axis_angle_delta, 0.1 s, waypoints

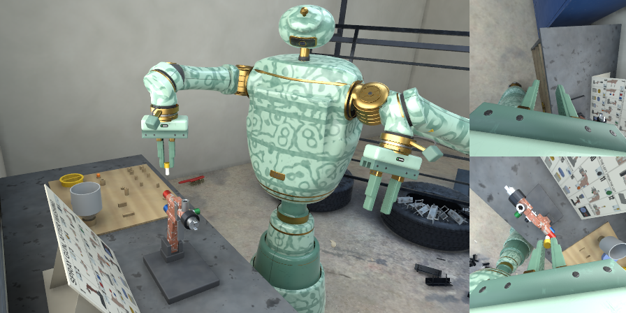R 555 -96 328, -1 1 -100, 68 -74 -1, 13. L 416 403 332, 34 0 -94, 72 -64 26, 34. Base. Camera 1148 578 708, -74 -56 -37, -62 78 4

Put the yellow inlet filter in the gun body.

right position: 2.3 7.6 -0.5; rotation: 0.64 -0.55 -0.54 0.8; gripper: 0.0
left position: 0.0 0.0 0.0; rotation: -0.98 0.06 0.21 0.8
base: 0.0 0.0 0.0
